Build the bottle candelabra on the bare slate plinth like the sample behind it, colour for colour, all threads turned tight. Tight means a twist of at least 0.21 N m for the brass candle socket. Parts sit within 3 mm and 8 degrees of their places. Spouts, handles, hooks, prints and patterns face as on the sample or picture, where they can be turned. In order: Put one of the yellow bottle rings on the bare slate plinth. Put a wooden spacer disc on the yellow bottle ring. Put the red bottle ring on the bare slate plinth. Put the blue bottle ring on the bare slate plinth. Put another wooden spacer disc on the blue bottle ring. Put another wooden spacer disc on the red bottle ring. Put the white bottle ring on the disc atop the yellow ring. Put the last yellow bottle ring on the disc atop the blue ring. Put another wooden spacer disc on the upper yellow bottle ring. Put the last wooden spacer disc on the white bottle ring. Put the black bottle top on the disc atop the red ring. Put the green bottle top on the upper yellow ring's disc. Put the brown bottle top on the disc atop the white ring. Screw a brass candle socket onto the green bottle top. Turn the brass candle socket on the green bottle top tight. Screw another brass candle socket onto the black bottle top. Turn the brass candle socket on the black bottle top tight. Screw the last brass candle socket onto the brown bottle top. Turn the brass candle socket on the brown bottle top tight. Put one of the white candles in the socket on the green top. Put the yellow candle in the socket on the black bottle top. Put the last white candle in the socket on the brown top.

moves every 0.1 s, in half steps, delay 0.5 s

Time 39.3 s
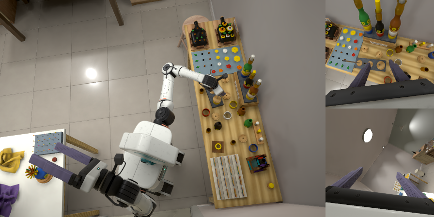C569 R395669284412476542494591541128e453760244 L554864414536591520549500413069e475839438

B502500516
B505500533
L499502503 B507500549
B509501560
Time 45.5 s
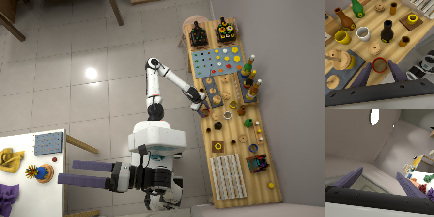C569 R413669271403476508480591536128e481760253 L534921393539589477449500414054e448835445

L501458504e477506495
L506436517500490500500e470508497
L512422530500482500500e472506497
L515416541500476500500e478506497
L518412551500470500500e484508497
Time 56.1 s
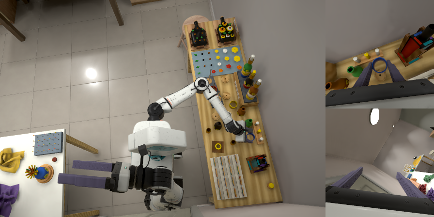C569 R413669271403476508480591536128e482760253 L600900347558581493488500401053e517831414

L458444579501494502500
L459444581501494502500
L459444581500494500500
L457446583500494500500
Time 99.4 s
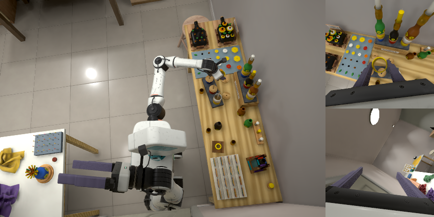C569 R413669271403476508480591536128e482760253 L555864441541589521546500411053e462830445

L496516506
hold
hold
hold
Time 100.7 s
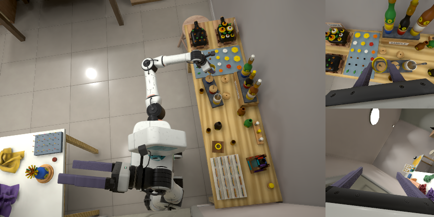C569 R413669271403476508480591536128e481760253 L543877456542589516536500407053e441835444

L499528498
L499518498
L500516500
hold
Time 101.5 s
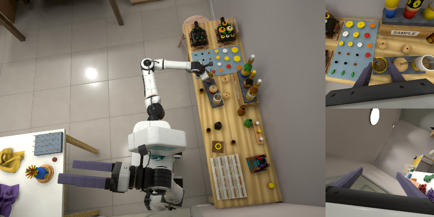C569 R413669271403476508480591536128e482760253 L543904456542589516536500407053e440834444

hold
hold
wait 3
L500488500
L500470500
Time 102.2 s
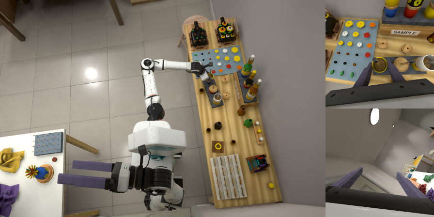C569 R413669271403476508480591536128e482760253 L543904456542589516536500407059e440834444

L507452502499498503500
L520442504498494507500
L542450505495490510500
L564470509494488513500
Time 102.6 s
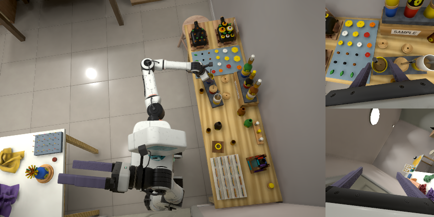C569 R413669271403476508480591536128e482760253 L543904456542589516536500407066e440834444

L580494512494486514500
L587512514493484517500
L582532513492484515500
L571552511492484515500
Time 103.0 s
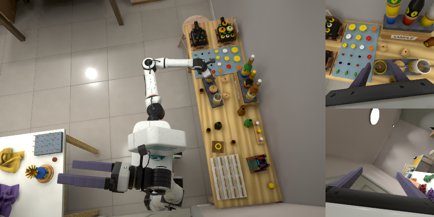C569 R413669271403476508480591536128e482760253 L548893456538591516540499408066e447833445

L551570509494486513500e595506467
Re496500501 L532584507495488510500e570512471
L514578506496490508500
L505560503497494505500
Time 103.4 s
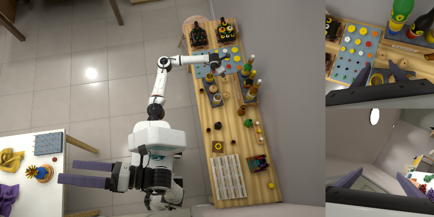C569 R413669271403476508480591536128e482760253 L565894459525596513550499413066e474831443

L501534502
L498514501
hold
hold
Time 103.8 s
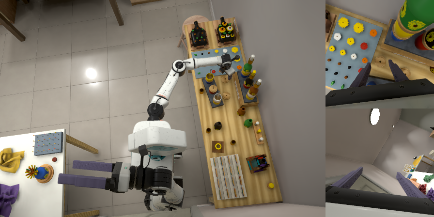C569 R413669271403476508480591536128e482760253 L573911460514598510558500419066e491834436

L500500500500498500500
hold
hold
L500510500
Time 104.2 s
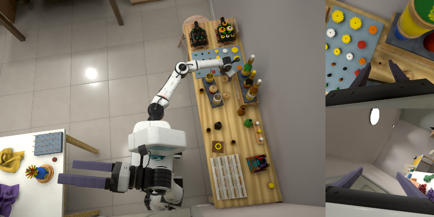C569 R413669271403476508480591536128e482760253 L573915460514599510559500419066e492835435

L500522500
L499532498
L500536500
L500530500502500499500
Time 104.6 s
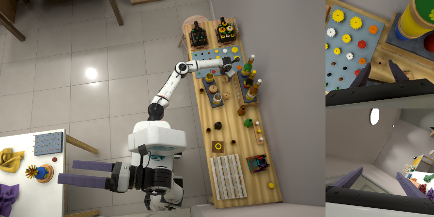C569 R413669271403476508480591536128e482760253 L573915460514599510560500420066e492835435

L500520500
L499510498
L500504500
hold
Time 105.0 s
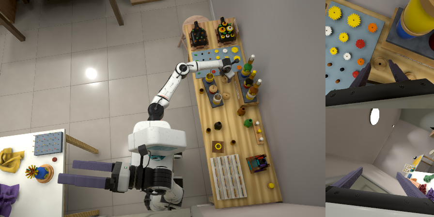C569 R413669271403476508480591536128e482760253 L573921460513599510559500420066e493838435

L500502500498500501460
L500502500498500501460
L500502500499500498460
hold
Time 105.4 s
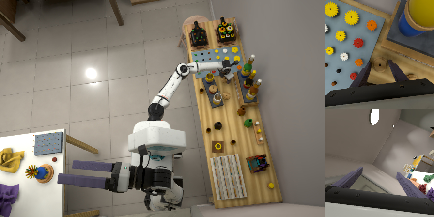C569 R413669270403476508480591536128e482760253 L573924460514598511560501420066e494839434

hold
L502502499500500500490
L502498499501500502490
L500480500500500500490
L501454502
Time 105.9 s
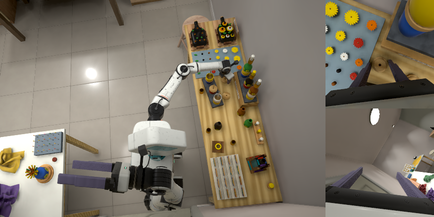C569 R413669271403476508480591536128e482760253 L573924460514598511560500420067e493839435

L500424500500504500500
L500404500501508502500
L496396499500510500500
L489396497498512501500
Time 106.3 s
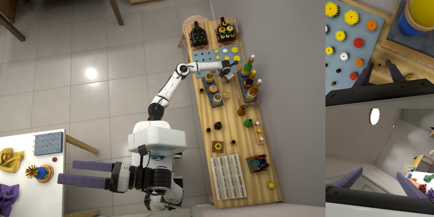C569 R413669271403476508480591536128e482760253 L573924460514598510559500420056e493838435

L478396497499514503500
L467398496501514502500
L456406493500512500500
L445412493500512500500
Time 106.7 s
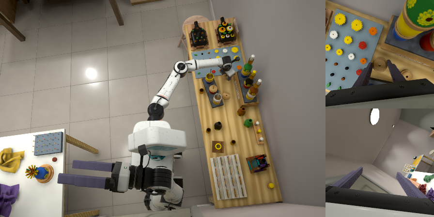C569 R413669271403476508480591536128e482760253 L573909460515598510557500418056e491834436

L432424491498512501500
L419440488499512503500
L417460489499510503500
L423482489499508503500
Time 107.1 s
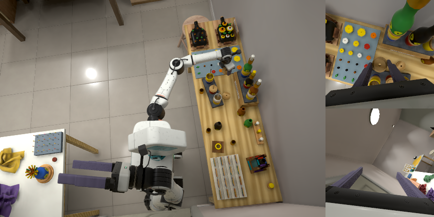C569 R413669271403476508480591536128e482760253 L568884459516598509548500412056e482827440

L449506491
L475520495498502501500
L493518498
hold
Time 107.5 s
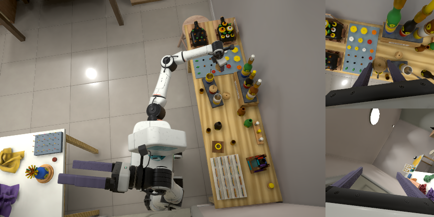C569 R413669271403476508480591536128e482760253 L552868457517598507539500408056e469827444

hold
L500500500
L500502500
L500510500
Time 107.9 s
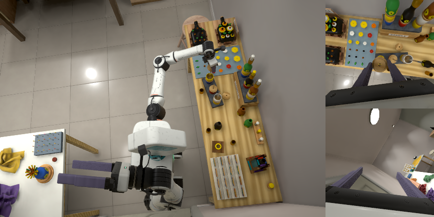C569 R413669271403476508480591536128e482760253 L543869456516598506537500407056e462829445

L500518500501500502500
L500524500
L500528500
L500528500
L500522500
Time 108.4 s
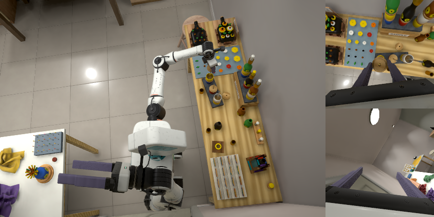C569 R413669271403476508480591536128e482760253 L543870456516598506537500407056e461830445

L498512501
L500504500
hold
hold
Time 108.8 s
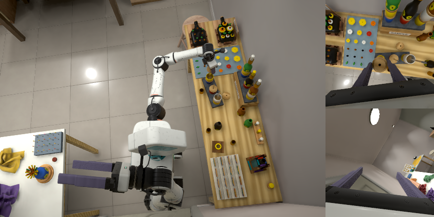C569 R413669271403476508480591536128e482760253 L542876456515599506537500407056e460831445

L500516500
L500536500
L498560501
L500574500
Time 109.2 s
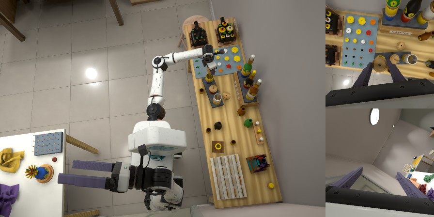C569 R413669271403476508480591536128e482760253 L543878456516599506537500407056e460831445

L500566500
L499548498
L500532500
L500522500
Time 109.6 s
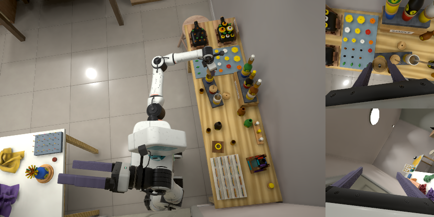C569 R413669271403476508480591536128e482760253 L542885456515599506537500407056e458832445

L498516501
L500514500
L500508500
hold
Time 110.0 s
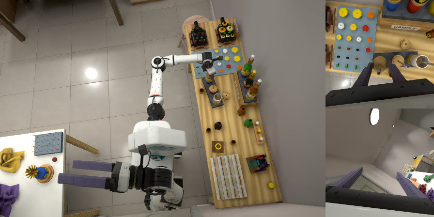C569 R413669271403476508480591536128e482760253 L543896456515599506537500407056e457832445

hold
L500506500500500500513
hold
hold
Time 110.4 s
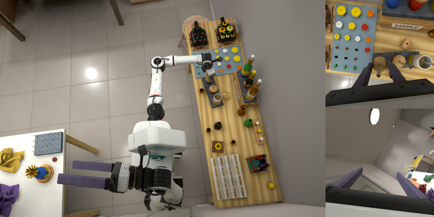C569 R413669270403476508480591536128e482760253 L542899456516599506537500407056e457832445

hold
hold
hold
L500488500
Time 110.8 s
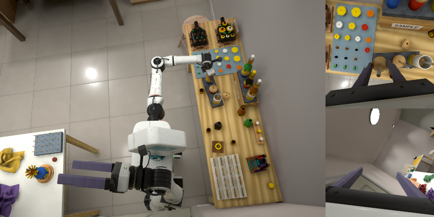C569 R413669270403476508480591536128e482760253 L542899456516598506536500407061e457832445

L500468500
L500440500501500502500
L500414500499502504500
L503400497499504504500
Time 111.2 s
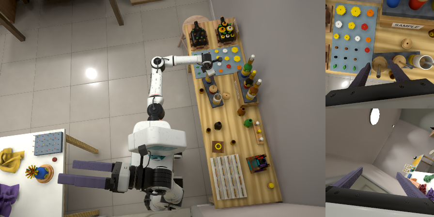C569 R413669271403476508480591536128e482760253 L542900456516599506537500407069e457833445

L509398489497504505500
L520414479497504505497
L534440468499504504500
L547474456500504506500
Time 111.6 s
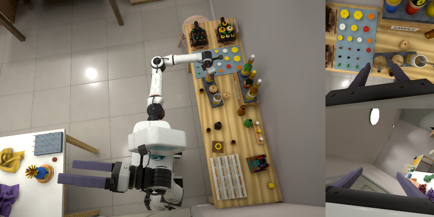C569 R413669271403476508480591536128e482760253 L542890456515599506536500407069e457832445

L556508446498504507500
L558542446498504507500
L554568451499504504500e546500485
L545584456497506505500
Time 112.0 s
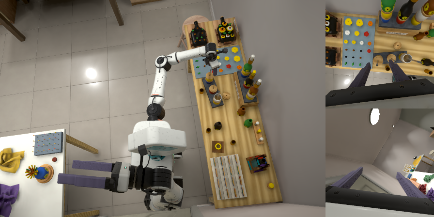C569 R413669271403476508480591536128e482760253 L547869451512599504533500406069e468828444

L538592462497506505500
L535596466497504505500
L534594468499504503500
L534594468499504503500
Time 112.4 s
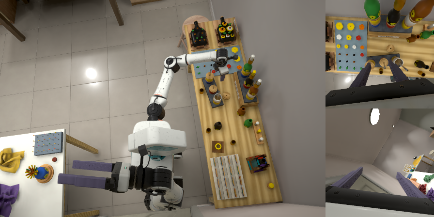C569 R413669271403476508480591536128e482760253 L559877440507600503530501405066e481827440

L534592468499504503500
L527578472499504503500
L516558484
L508534493500500500500
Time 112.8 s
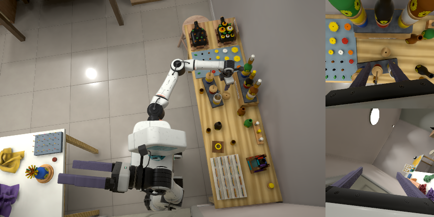C569 R413669271403476508480591536128e482760253 L566897432502600501526501404066e490832437

L503514497
hold
hold
hold
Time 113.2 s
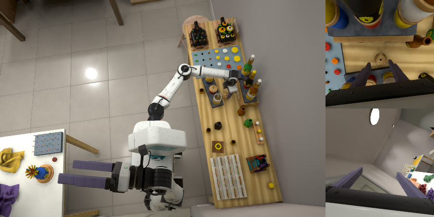C569 R413669271403476508480591536128e482760253 L572913426500600500524500403066e497836433

hold
L503510501
L503522501
L500532500
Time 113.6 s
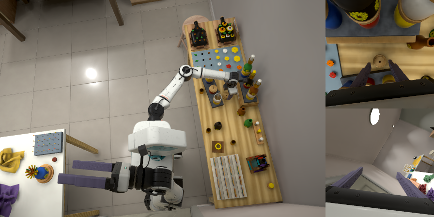C569 R413669271403476508480591536128e482760253 L572916426500600500524500403066e498838431

L500534500
L500530500
L500520500
L500510500
hold
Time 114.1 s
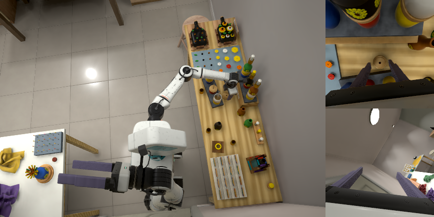C569 R413669271403476508480591536128e482760253 L573919426500600500524500403066e499839431

hold
L500500500500500500460
L500500500500500500460
L500500500500500500460
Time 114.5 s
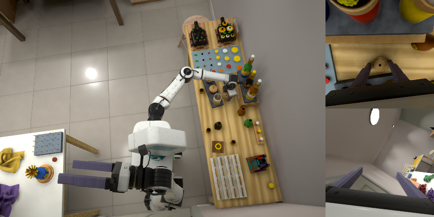C569 R413669271403476508480591536128e482760253 L573925426500600500524500403066e500841430

hold
L500500500500500500460
L500500500500500500490
L500496500500500500490
L500478500500500500490
L500454500e494478506
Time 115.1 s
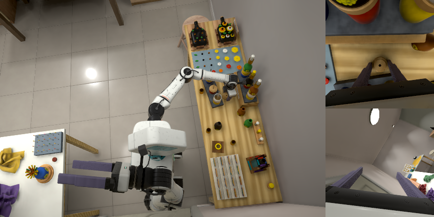C569 R413669271403476508480591536128e482760253 L573925426500600500524500403057e500841430

L500428500e496464508
L500408500e494464506
L500396500
L500394500
L499396498
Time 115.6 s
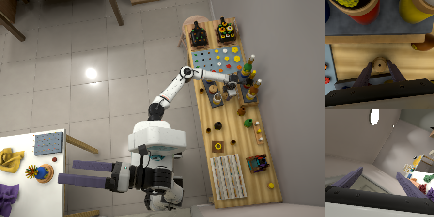C569 R413669271403476508480591536128e482760253 L573921426500600500524500403057e499839431

L497396499
L489398493
L477404486
L456422474
